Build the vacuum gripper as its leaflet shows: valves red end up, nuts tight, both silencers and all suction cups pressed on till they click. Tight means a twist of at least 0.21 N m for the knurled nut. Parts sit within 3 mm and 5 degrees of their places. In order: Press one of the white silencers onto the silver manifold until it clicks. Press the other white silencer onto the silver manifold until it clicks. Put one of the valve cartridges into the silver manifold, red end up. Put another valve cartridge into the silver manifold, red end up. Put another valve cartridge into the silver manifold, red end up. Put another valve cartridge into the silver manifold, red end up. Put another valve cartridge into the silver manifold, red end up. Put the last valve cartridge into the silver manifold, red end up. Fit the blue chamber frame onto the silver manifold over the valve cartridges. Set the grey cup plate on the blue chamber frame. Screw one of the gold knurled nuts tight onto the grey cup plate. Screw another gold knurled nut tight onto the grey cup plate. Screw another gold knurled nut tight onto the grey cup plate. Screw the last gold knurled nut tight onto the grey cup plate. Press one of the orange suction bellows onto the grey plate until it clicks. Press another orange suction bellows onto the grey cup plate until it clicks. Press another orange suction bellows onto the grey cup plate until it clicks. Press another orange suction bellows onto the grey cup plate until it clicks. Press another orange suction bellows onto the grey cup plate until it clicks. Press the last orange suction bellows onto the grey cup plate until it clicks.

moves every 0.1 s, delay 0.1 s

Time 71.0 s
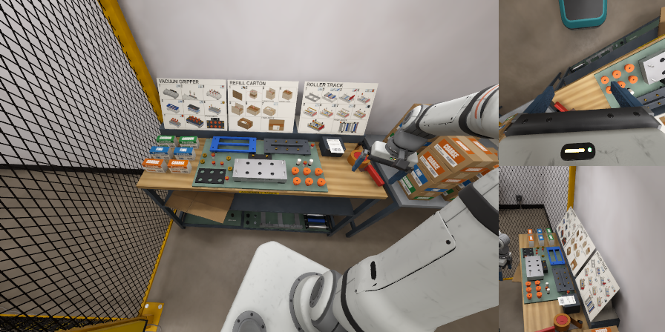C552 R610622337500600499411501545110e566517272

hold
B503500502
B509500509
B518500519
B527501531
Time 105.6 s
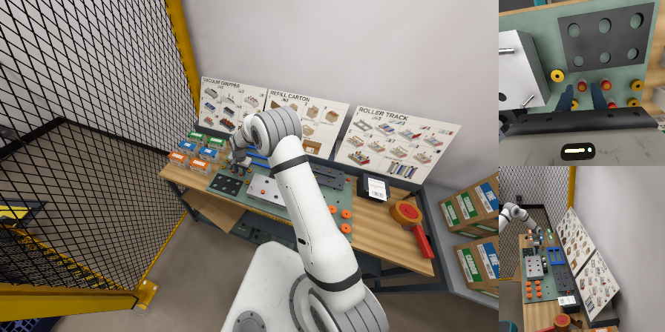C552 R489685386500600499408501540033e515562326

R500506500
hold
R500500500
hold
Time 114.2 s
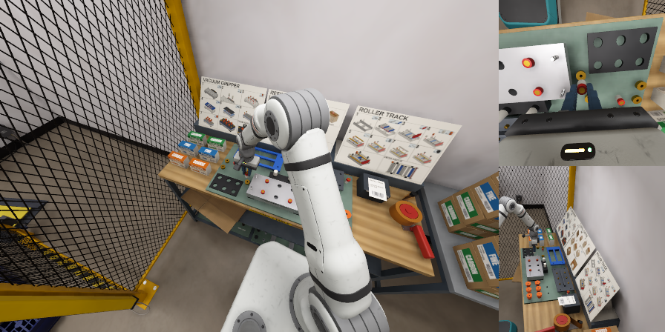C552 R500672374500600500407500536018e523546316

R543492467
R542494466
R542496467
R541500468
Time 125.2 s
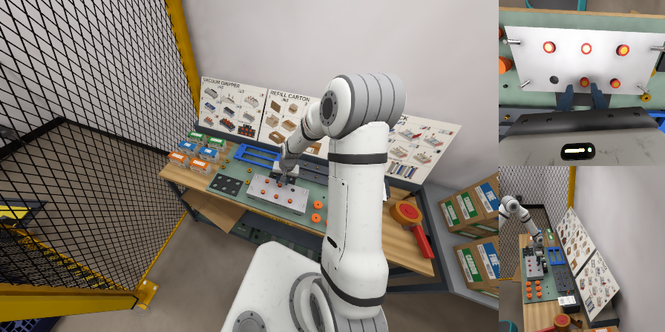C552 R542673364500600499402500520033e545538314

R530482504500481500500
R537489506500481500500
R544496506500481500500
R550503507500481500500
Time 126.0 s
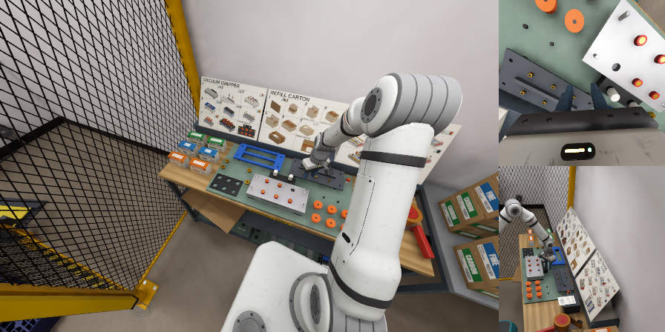C552 R576669369500600499406500467033e563538312

R554513507500481500500
R554512507500481499500
R554512508501480499500
R554512508501480499500
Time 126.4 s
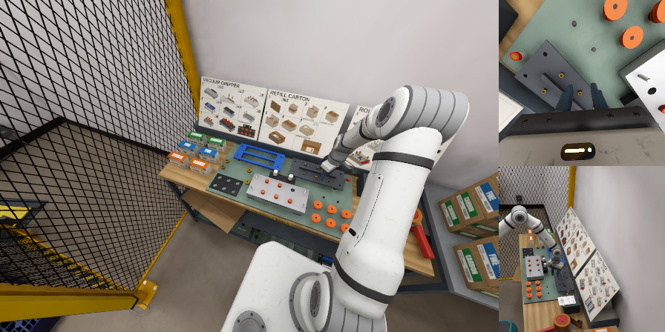C552 R598675372500600499418500442033e575545316

R554512508500481500500
R553512507500481499500
R551512507500482499500
R547511506501483499500
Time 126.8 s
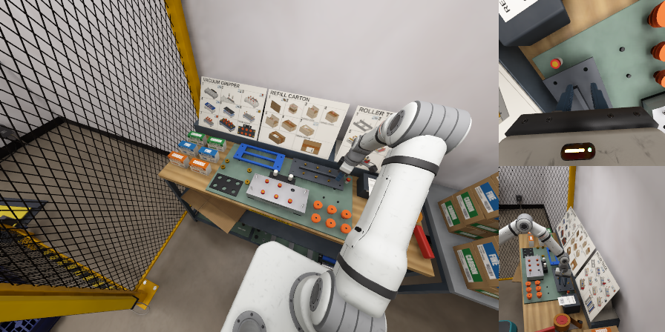C552 R620680375500600499437499422033e588554319

R538509506500486500500
R526506504500490500500
R514503502500495499500
R505500501501498499500
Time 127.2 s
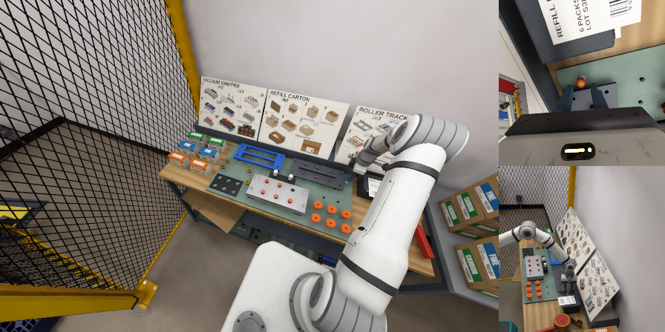C552 R634683377500600499452499412033e597563320

hold
hold
R500500499
R500503499
R500508499
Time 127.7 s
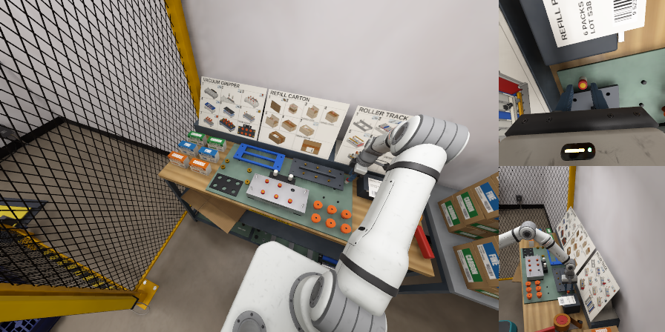C552 R635683377501600500453500412033e597563320

R500512499
R500512499
R500508499
hold
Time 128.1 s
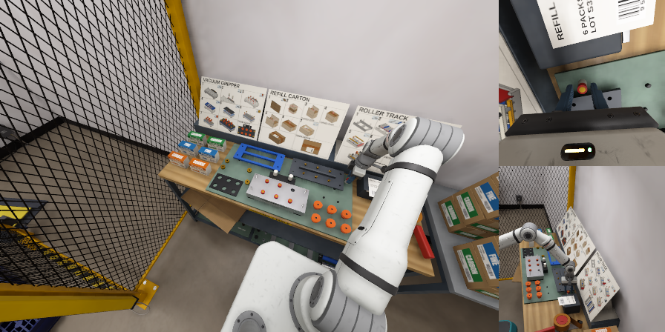C552 R635687377500600500453500412033e598565321

hold
R499500500
hold
hold
R500500500500500500467
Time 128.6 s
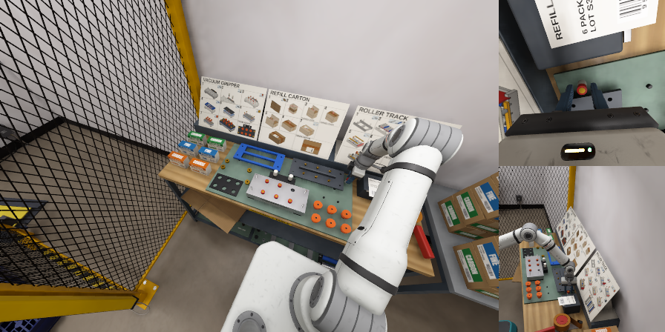C552 R635688377501600500453500412033e598566321

hold
hold
hold
hold
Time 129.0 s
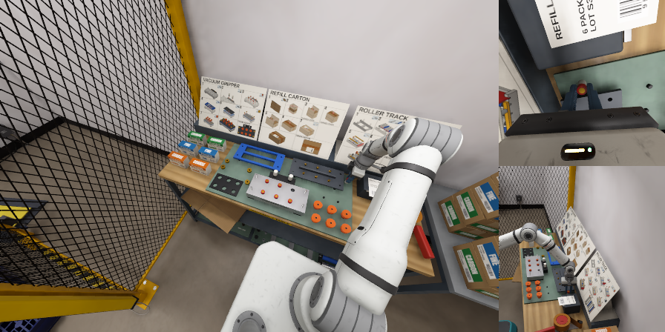C552 R635688377501600500453500412019e598566321

hold
R500498499
R500491500
R498482499
R489472497500498500500
R477468494
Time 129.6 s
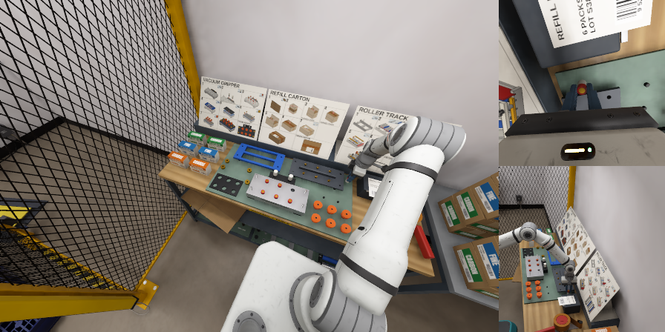C552 R635685377501600500453500412018e597564320

R462474491500498500500
R452485489499498500500
R448492487499498501500
R448494487499498501500
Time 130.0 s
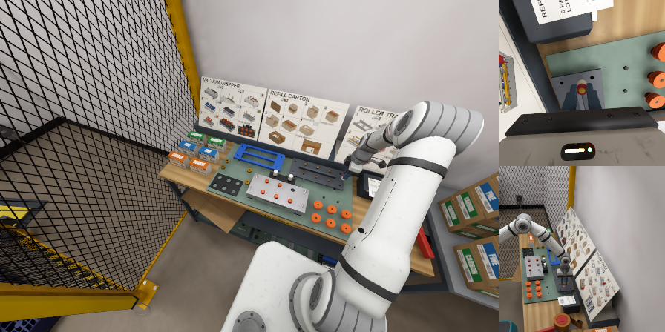C552 R621675374501600500455500411018e589552316

R448494487500498501500
R448494487500498500500
R447495487500498500500
R447495487500498500500
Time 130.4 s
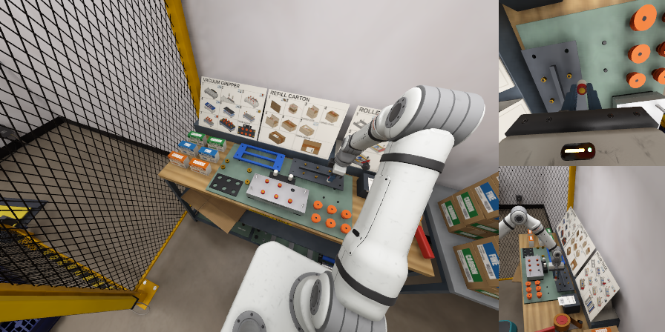C552 R600673368501600500458500409018e577543314

R448495487500498501500
R448494487500498501500
R448495487499498501500
R448496487499498500500
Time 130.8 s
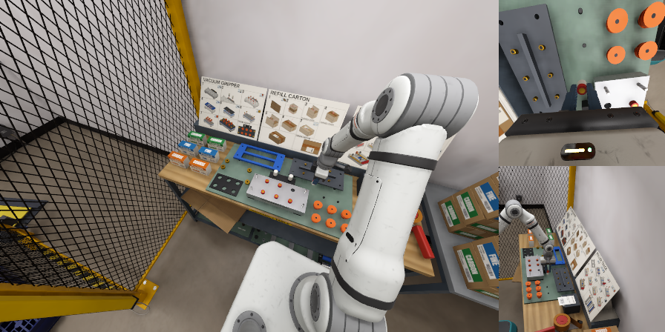C552 R578671363501600500460500408018e565537311

R452500488500498500500
R459504489500498501500
R474509493500498501500
R487511497
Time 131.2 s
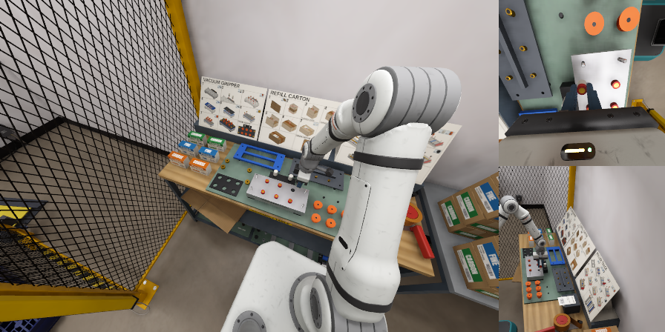C552 R559671358501600500463500407018e555534309

hold
R499502499
hold
R500500500
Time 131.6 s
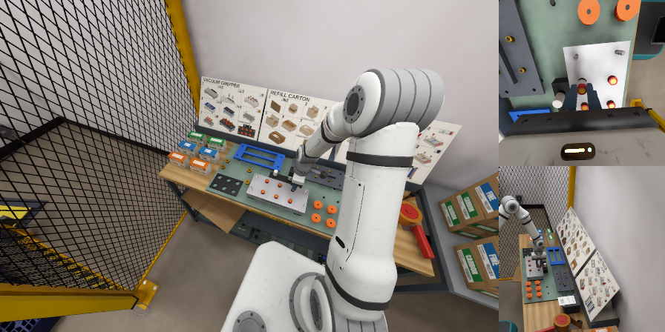C552 R555673357500600500464500407018e553535311

hold
hold
R500505500
R500510500
